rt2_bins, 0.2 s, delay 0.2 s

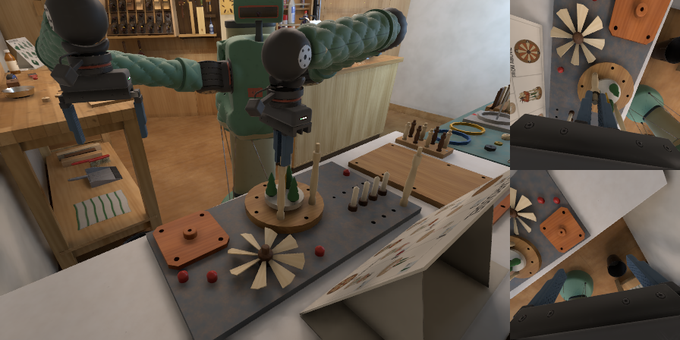R 816 -490 1071, 0 0 -100, 0 -100 0, 110. L 884 -150 1005, 0 0 -100, -94 -35 0, 12. Camera 1395 -320 1287, -85 18 -50, 22 98 -2

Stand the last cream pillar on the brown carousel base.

0 128 128 128 128 128 128 0 128 128 128 128 128 128 184
